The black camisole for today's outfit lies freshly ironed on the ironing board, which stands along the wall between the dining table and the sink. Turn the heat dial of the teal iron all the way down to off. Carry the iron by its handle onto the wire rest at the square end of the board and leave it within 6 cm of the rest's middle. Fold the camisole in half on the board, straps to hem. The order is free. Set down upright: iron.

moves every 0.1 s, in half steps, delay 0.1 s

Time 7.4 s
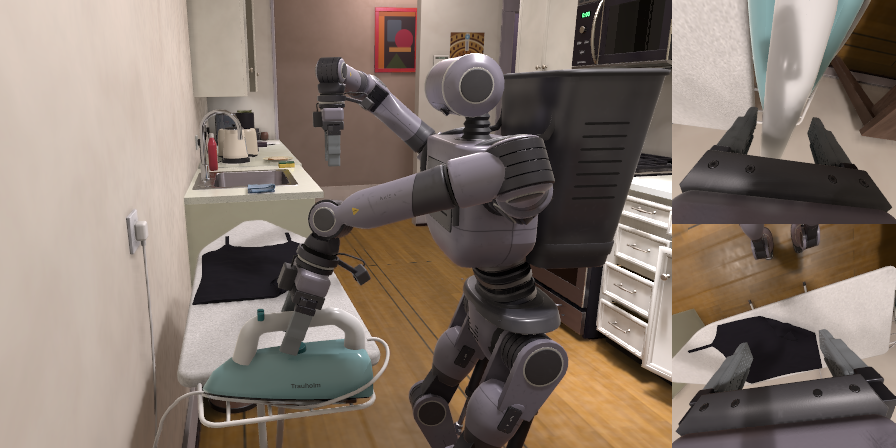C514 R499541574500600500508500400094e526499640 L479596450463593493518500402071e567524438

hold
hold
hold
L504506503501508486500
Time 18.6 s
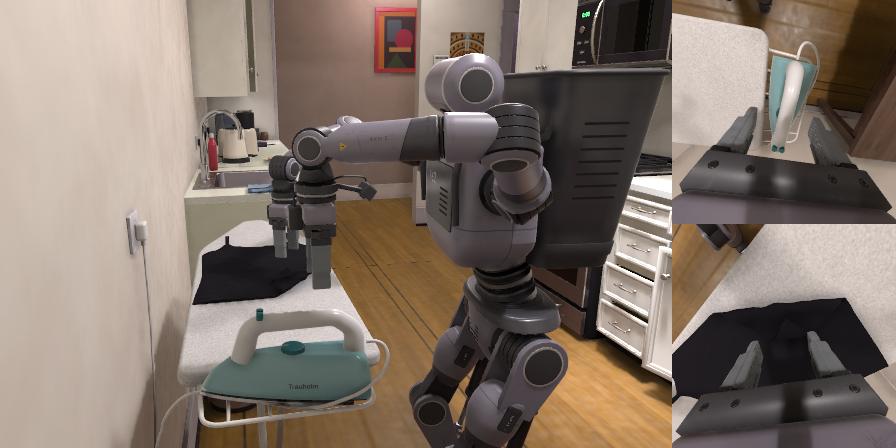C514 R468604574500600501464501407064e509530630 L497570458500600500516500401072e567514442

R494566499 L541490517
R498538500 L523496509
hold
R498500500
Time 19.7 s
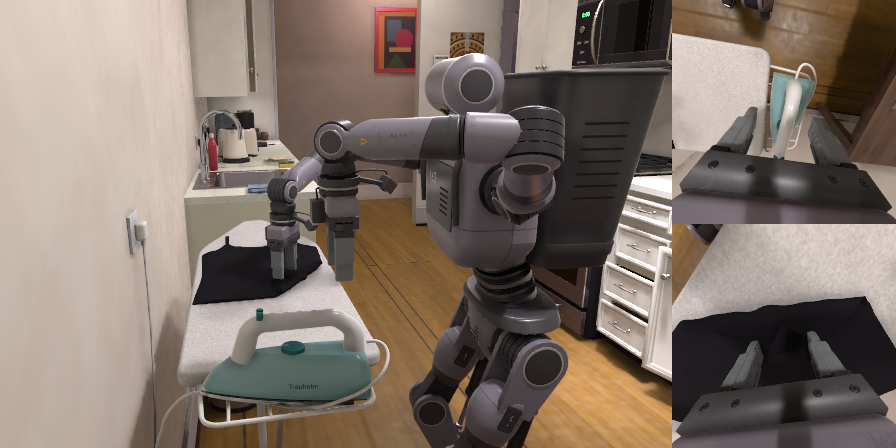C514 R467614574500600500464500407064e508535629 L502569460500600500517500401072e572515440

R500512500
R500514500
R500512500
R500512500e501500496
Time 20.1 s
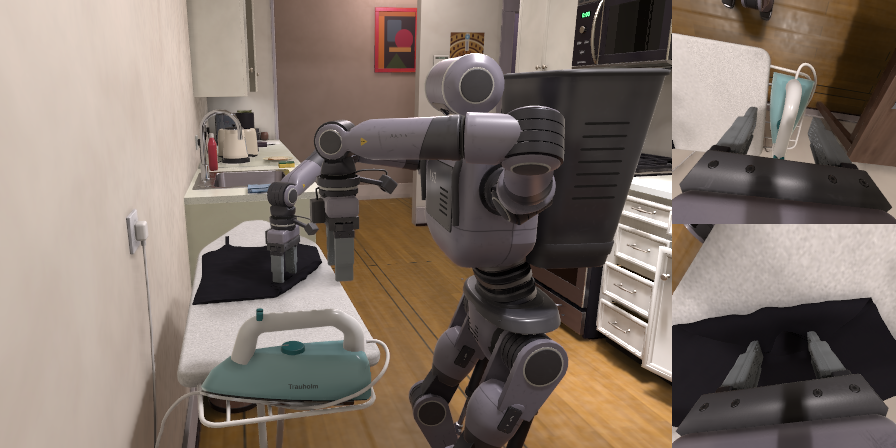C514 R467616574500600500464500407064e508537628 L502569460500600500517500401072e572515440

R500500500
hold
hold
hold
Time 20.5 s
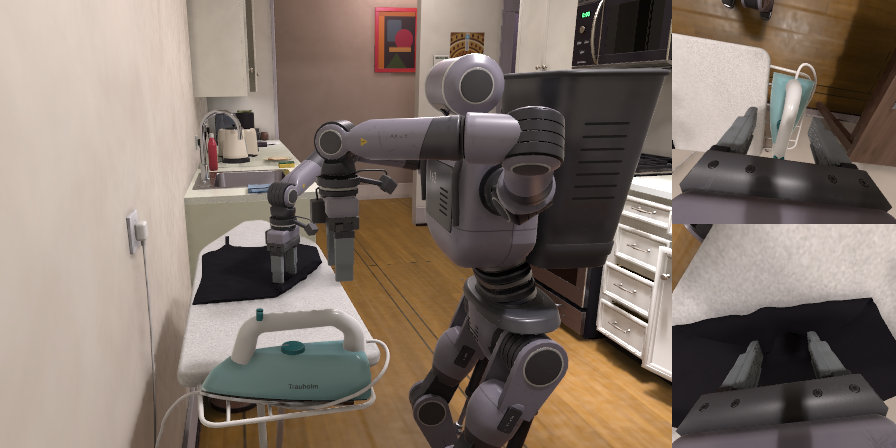C514 R467616574500600500464500407064e508536628 L502569460500600500517500401072e572515440

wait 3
R500500500
R500498500500502500490
R500498500500502500490
R500500500500500500490
hold
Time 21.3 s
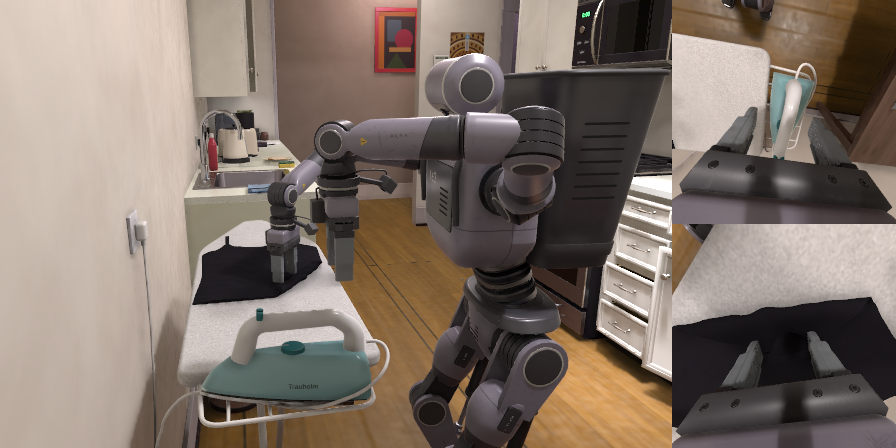C514 R467616574500600500464500407064e508536628 L502569460500600500517500401072e572515440

hold
R500500500500500500490
R500500500500500500490
R500500500500500500490
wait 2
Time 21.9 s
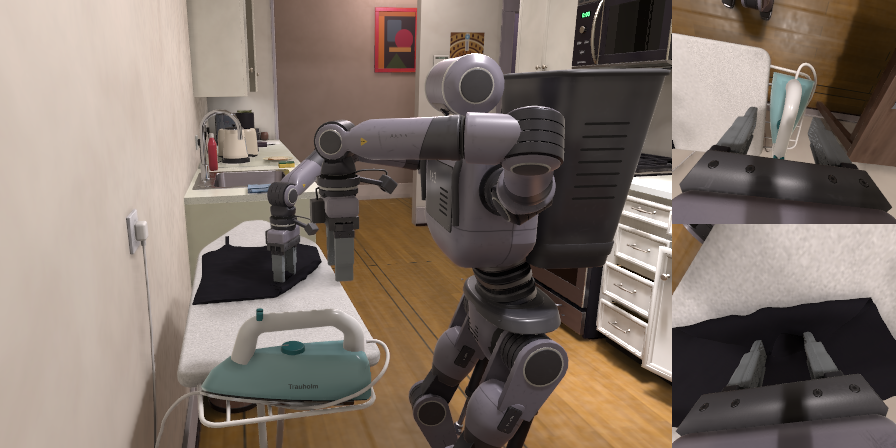C514 R467616574500600500464500407045e508536628 L502569460500600500517500401072e572515440

R500500502500500500490
R500500502500500500490
R500502500500500500490
R500502500500500500490
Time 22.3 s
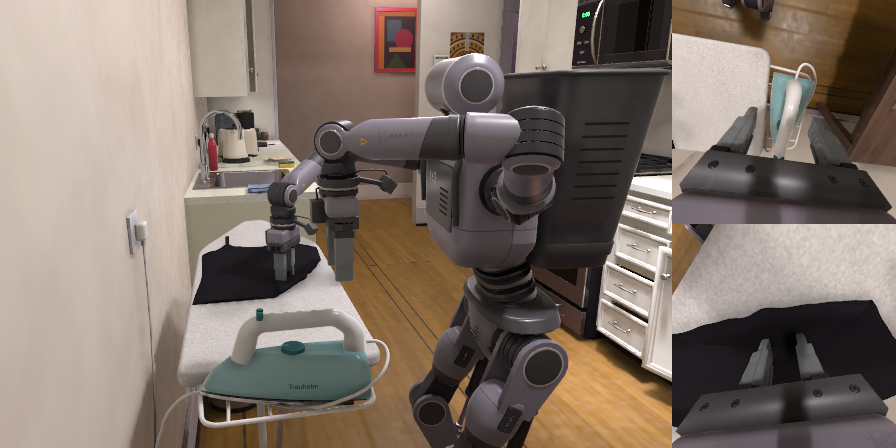C514 R467616574500600500464500407024e508536628 L502569460500600500517500401072e572515440

R500500500500500500490
R500500500500500500490
R500500500500500500493
R500502500500500500493
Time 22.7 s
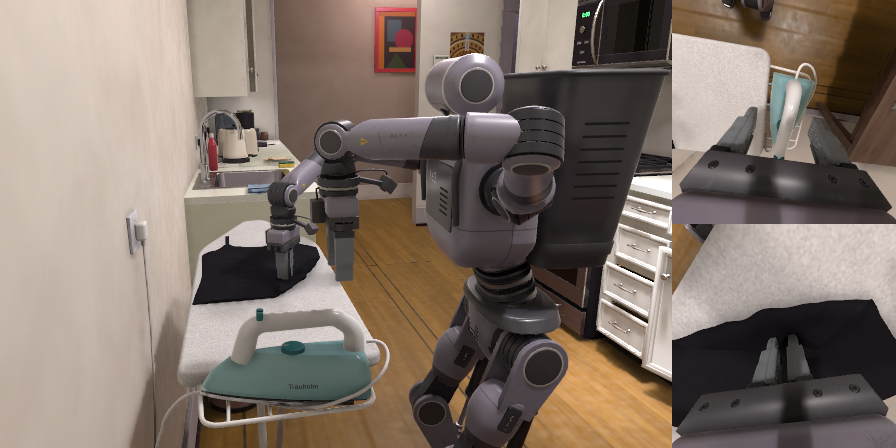C514 R467616574500600500464500407006e508535628 L502569460500600500517500401072e572515440

R500502500500500500495
hold
hold
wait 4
R505486497
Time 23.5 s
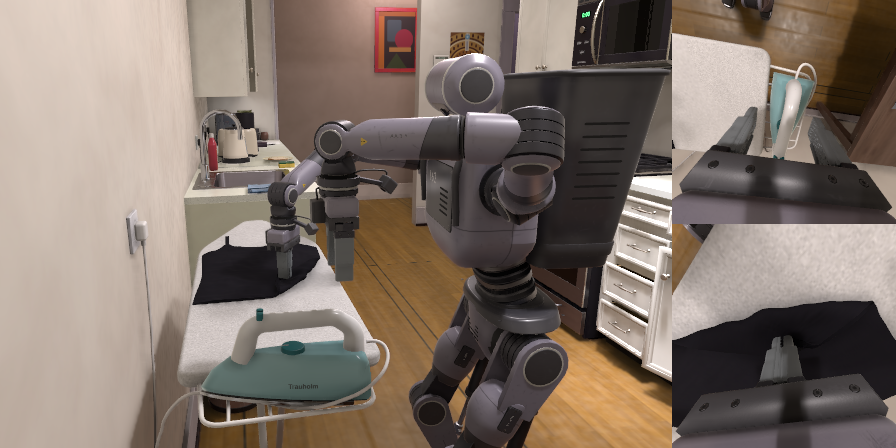C514 R467616574499600500464500407003e508536628 L502569460500600500517500401072e572515440

R511472494
R521468488
R526476485
R519486490
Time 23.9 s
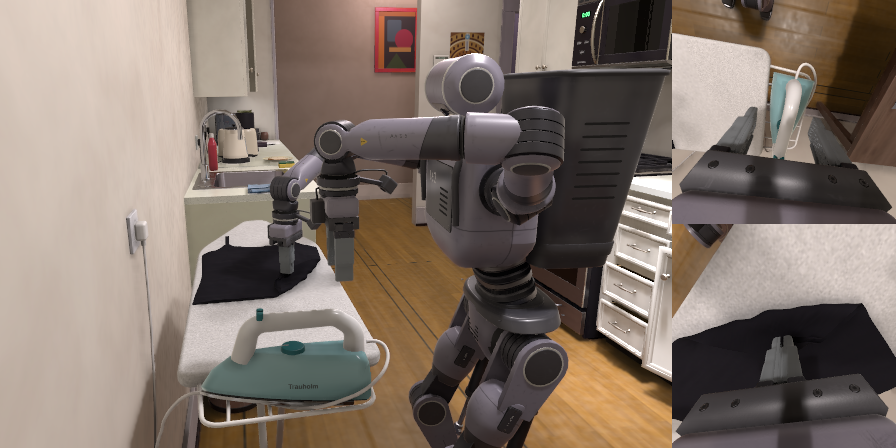C514 R471611572499600500464500407003e509531629 L502569460500600500517500401072e572515440

hold
hold
hold
hold
hold
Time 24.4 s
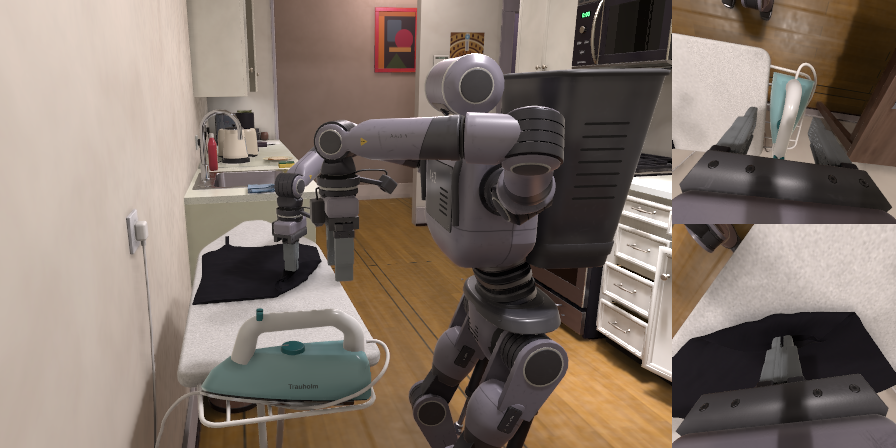C514 R472609571500600500464500407003e509531629 L502569460500600500517500401072e572515440

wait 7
R514494491500504500500
R531490480500508500500
R540490474500512500500
R544496474500514500500
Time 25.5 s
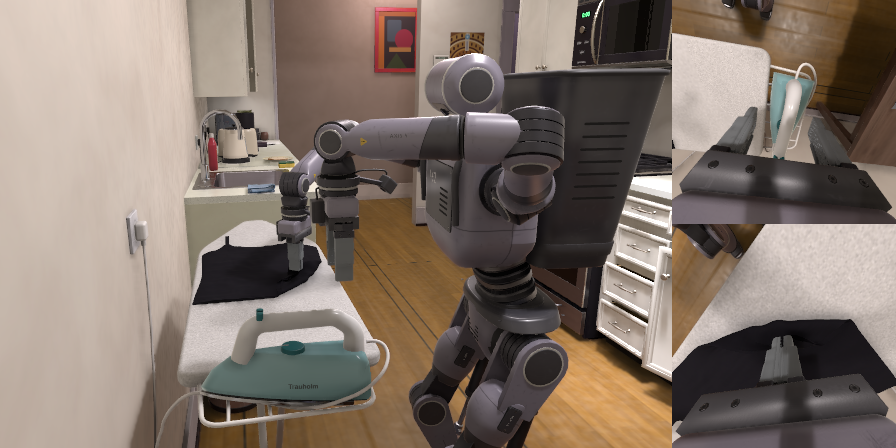C514 R477608568499600500459500409003e509529628 L502569460500600500517500401072e572515440

R544504474498514500500
R538508475498512500500
R521506486
R507502495
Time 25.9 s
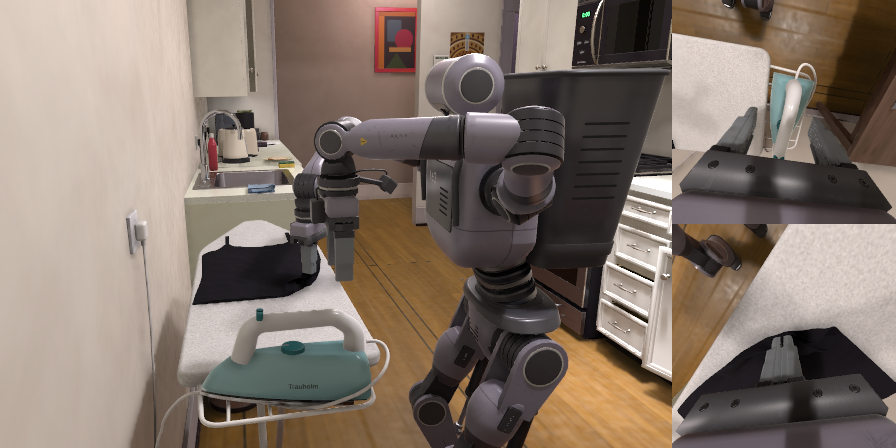C514 R485609563500600500452500412003e510527626 L502569460500600500517500401072e572515440

hold
R500500500
R500500500500502500500
hold
hold
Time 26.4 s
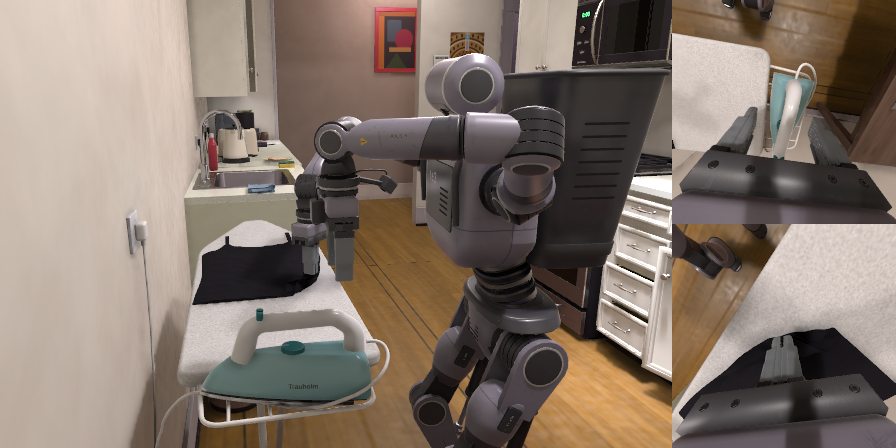C514 R485609563500600500451500413003e510527626 L502569460500600500517500401072e572515440

hold
hold
R515510495500504500500
R529520490500508500500
R535526487500508500500
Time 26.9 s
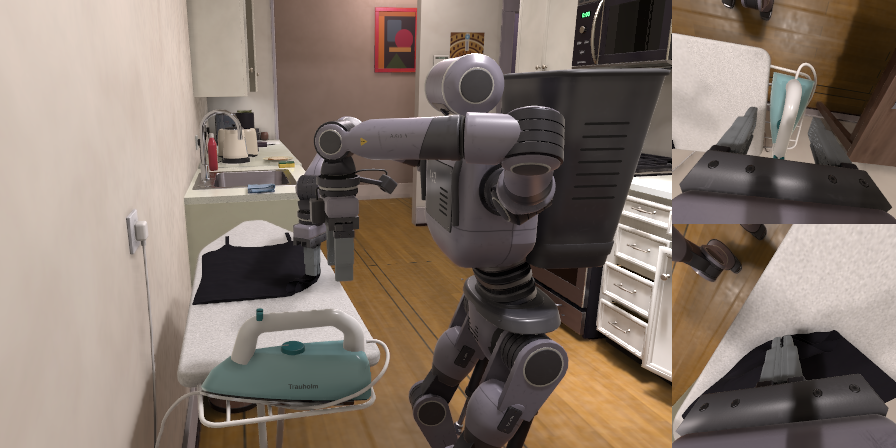C514 R488611562500600500449500414003e510527625 L502569460500600500517500401072e572515440

R533524488500508500500
R522514492
hold
hold
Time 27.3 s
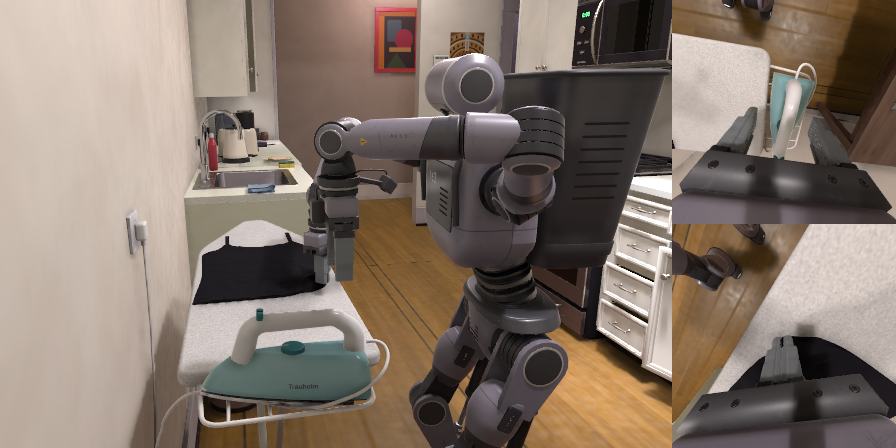C514 R493614561500600500446500416003e510528623 L502569460500600500517500401072e572515440

hold
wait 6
R513504488500504500500
R525508479500506500500
R530508474500504500500
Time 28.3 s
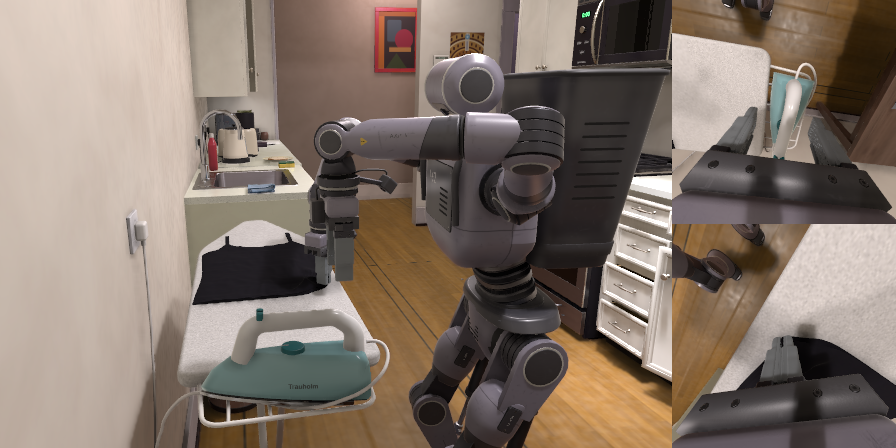C514 R495615558500600500444500417003e510528621 L502569460500600500517500401072e572515440

R525506477500504500537
R517504485
hold
hold
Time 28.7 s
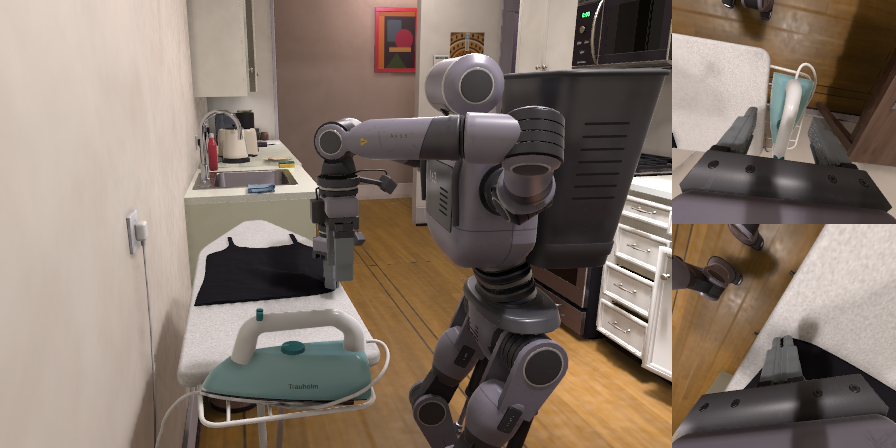C514 R498616555500600500443500418003e510528618 L502569460500600500517500401072e572515440

hold
hold
hold
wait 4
R500466502
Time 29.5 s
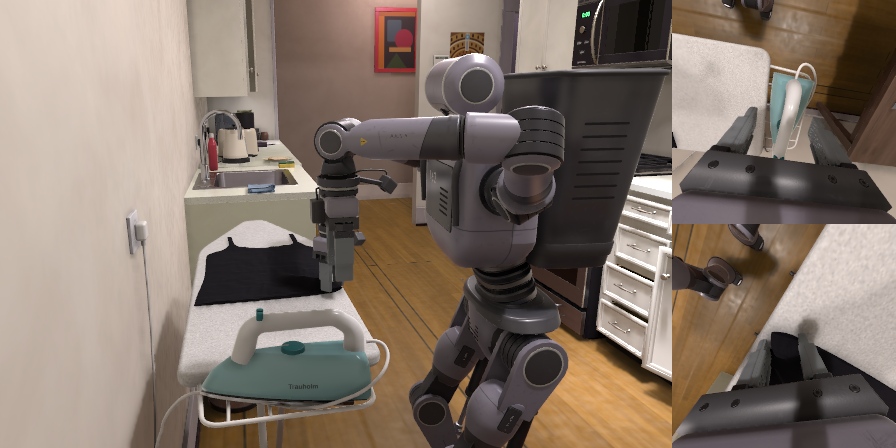C514 R499616555500600500443500418040e510528618 L502569460500600500517500401072e572515440

R498434508500500500516
R490418529500502500500
R482428556502504500500
R473448580502504502500
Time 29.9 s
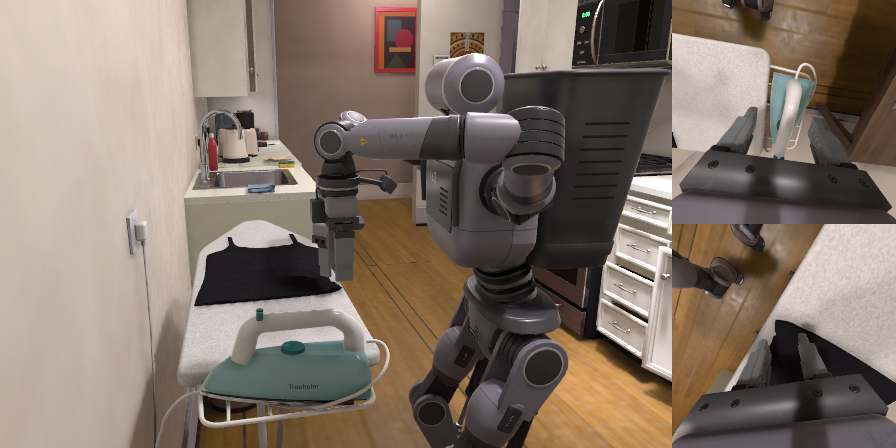C514 R497602559500600500442500419040e512520627 L502569460500600500517500401072e572515440

R470474596502504502500e512476582
R466490603502504502500
R469498602504504503500
R466502603504504503500
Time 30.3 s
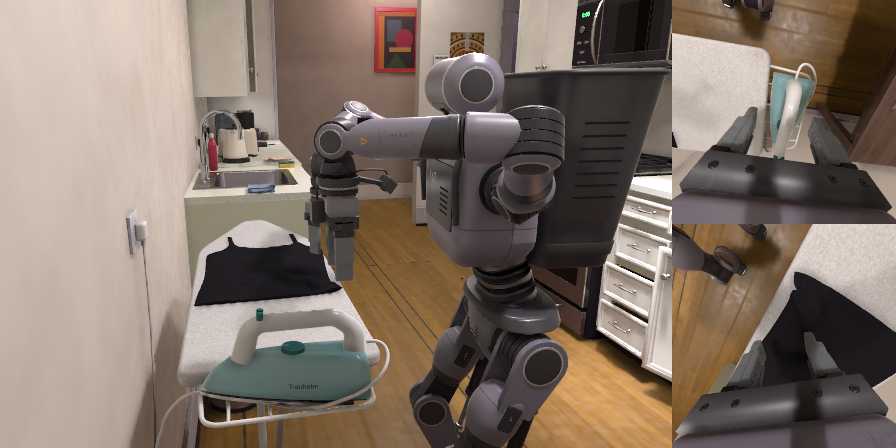C514 R491597579498600501439500421056e515517645 L502569460500600500517500401072e572514440

R466502605504504503500
R466500605504506503500e526502571
R468500604504506503500e529502565
R469500602504506503500e530506563
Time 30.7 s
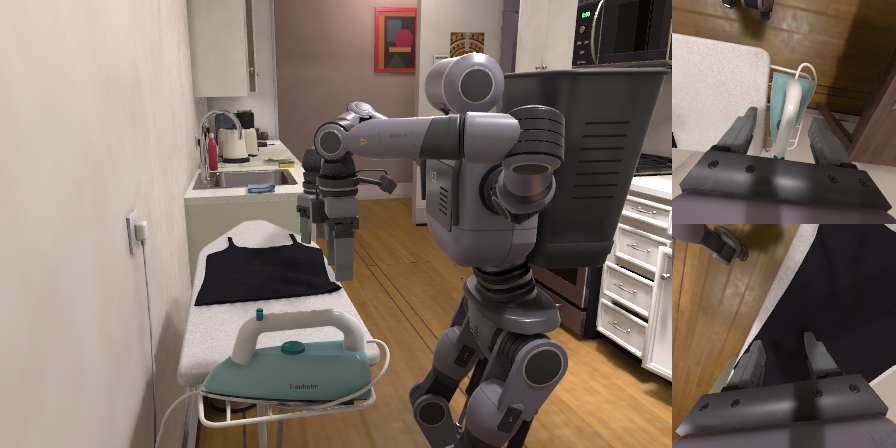C514 R484597604496600503436500423056e521518661 L502569460500600500517500401072e572515440

R468500604504506503500e529522567
R466500603504504503500e529532565
R466502605504504503500
R466500603504506503500e532530554
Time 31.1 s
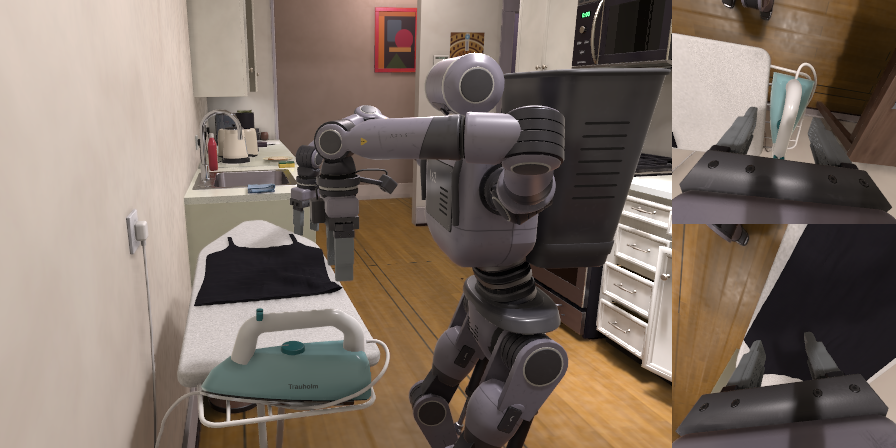C514 R478597624494600505434500425056e528523674 L502569460500600500517500401072e572515440

R468500606504506503500e531532549
R468502604504506503500
R468502604504506503500
R469502602504504503500
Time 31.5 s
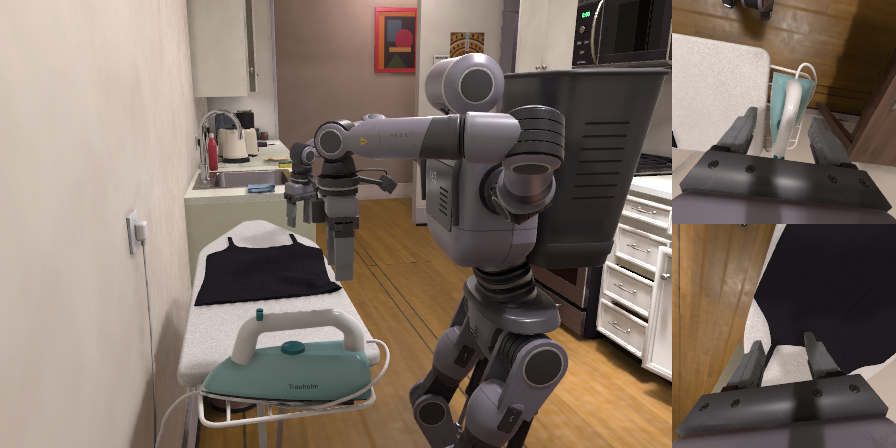C514 R471598646492599507431500428056e534529683 L502569460500600500516500401072e572514440

R469502602504504503500
R468504604502504502500
R469510602502504502500
R468522597
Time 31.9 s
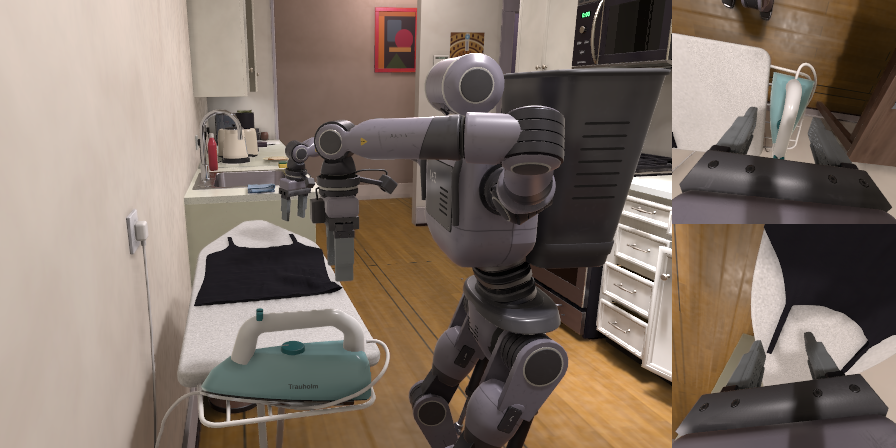C514 R465599668491599509429500430056e537533687 L502569460500600500517500401072e572514440

R469532590e491512494
R477548571e487520493
R484558546e485526493
R491558523
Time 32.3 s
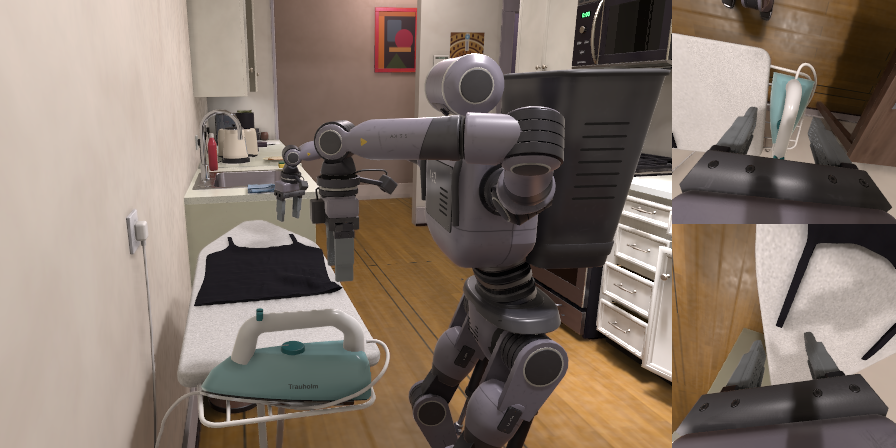C514 R459607686491599510428500430056e534537685 L502569460500600500517500401072e572515440

R497548505
R500526498
hold
R500500500
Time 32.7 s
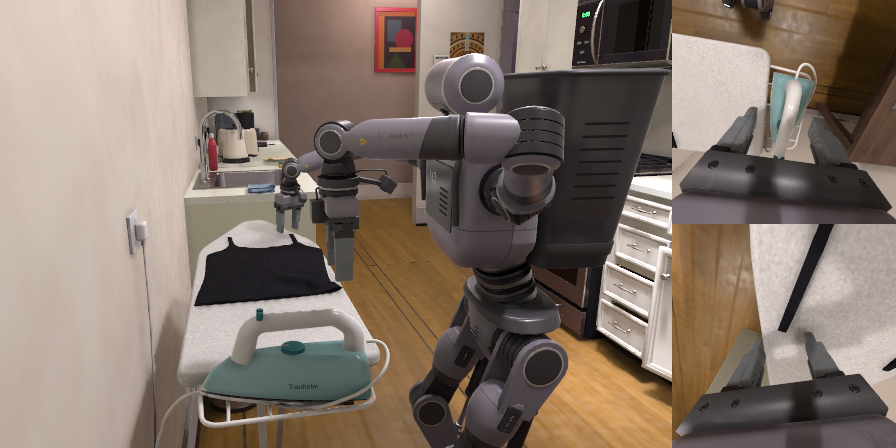C514 R459615687490599510428500430056e533540685 L502569460500600500517500401072e572515440

R500500500500502500500
hold
hold
R500498490
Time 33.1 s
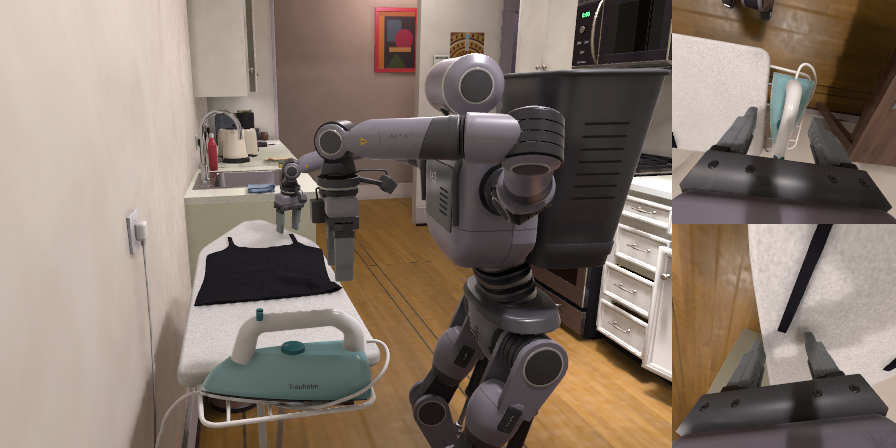C514 R459615687490599510428500431056e533540685 L502569460500600500517500401072e572515440

R500498482
R499502475
R499506477
R501506486
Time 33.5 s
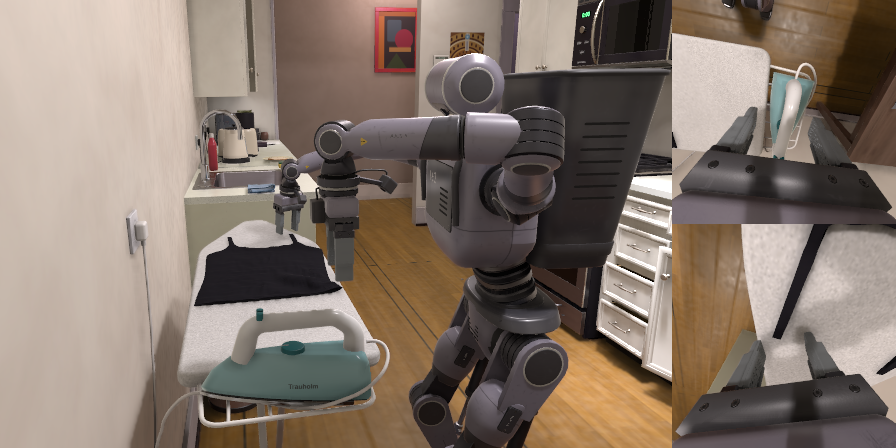C514 R459615683490599510428500431056e532540684 L502569460500600500517500401072e572515440

hold
R500500500
hold
hold
R500504500
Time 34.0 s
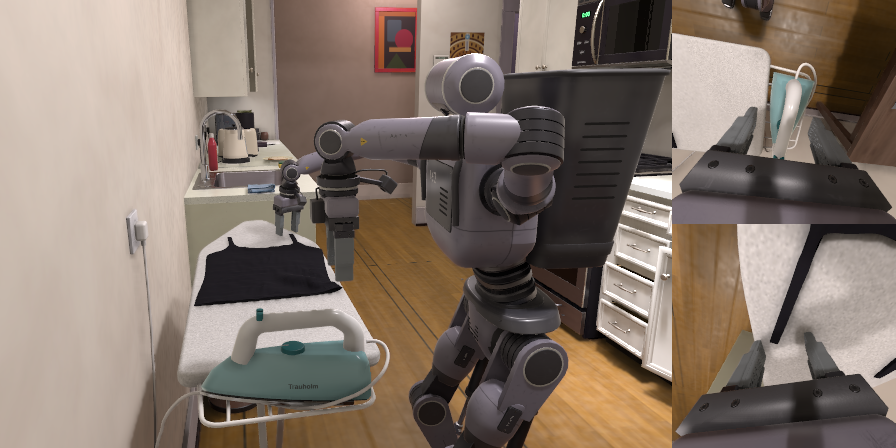C514 R459616682490599510428500431056e532540684 L502569460500600500517500401072e572515440

R500510500
R500512500
R500512500
R500512500
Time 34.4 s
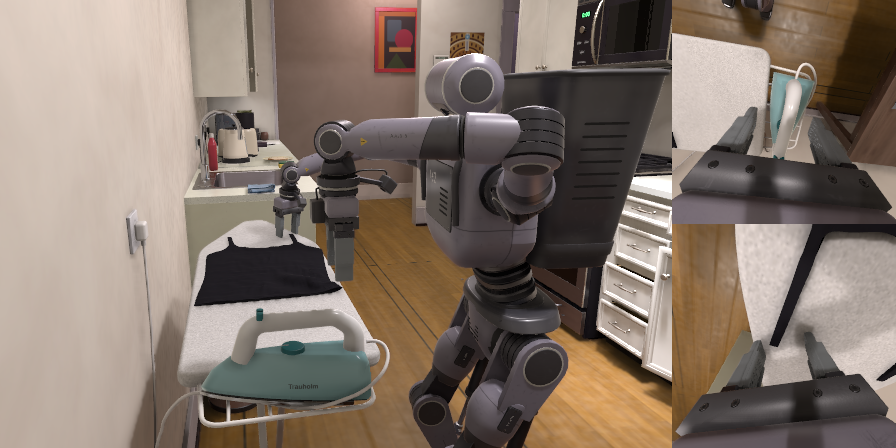C514 R459617682490599510428500431056e532540684 L502569460500600500517500401072e572515440

R500500500
hold
hold
hold
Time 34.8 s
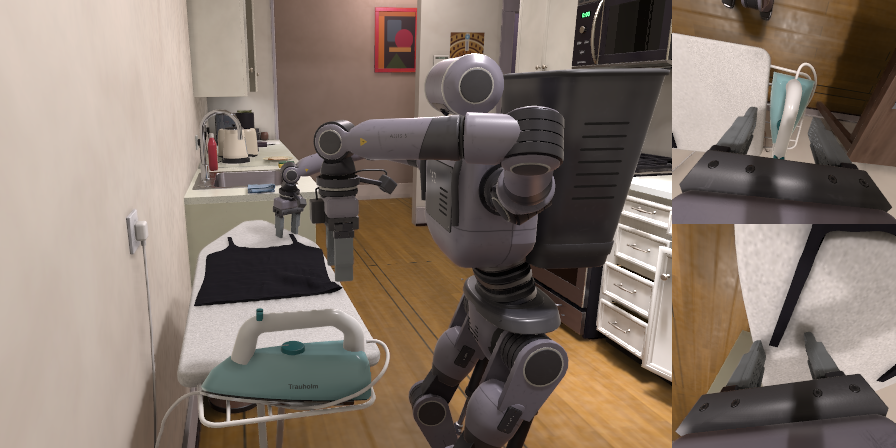C514 R459617682491599510428500431056e532540684 L502569460500600500517500401072e572515440

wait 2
R500502500
R500504500500500500460
R500504500500500500460
R500504500500500500460
hold
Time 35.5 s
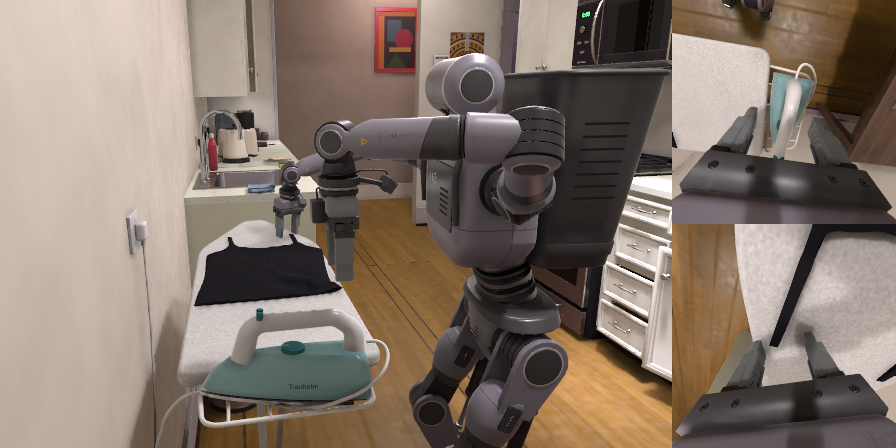C514 R459617682491599510428500431033e532540684 L502569460500600500517500401072e572515440

R498504500500500502467
hold
hold
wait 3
R500478490
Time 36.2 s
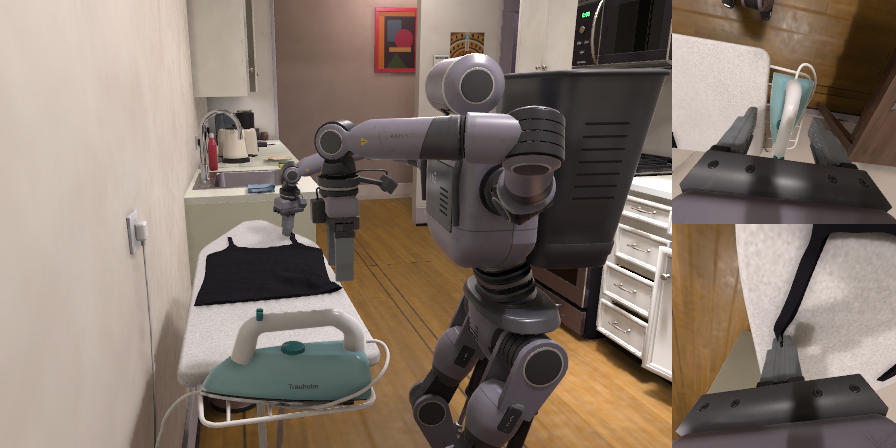C514 R459617682490599510428500431002e532540684 L502569460500600500517500401072e572515440

R502450480
R507426467
R511418455
R513420446
